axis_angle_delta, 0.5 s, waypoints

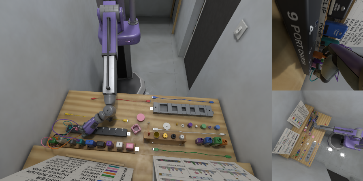R 780 -236 46, -23 -86 -46, 95 -29 7, 0, tips 14 35 104, 19 60 104, 7 33 70, -8 29 65, -17 31 57. Base. Camera 1076 106 891, -55 3 -83, 9 100 -2

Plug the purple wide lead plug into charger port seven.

position: 0.0 -0.1 -0.4; rotation: -0.06 0.11 0.99 2.4; thumb: 0.6 2.2 -1.5; index: 0.4 -2.2 -1.7; middle: 0.0 0.0 0.1; ring: 0.0 0.0 -0.2; little: 0.0 0.0 0.1
base: 0.0 0.0 0.0
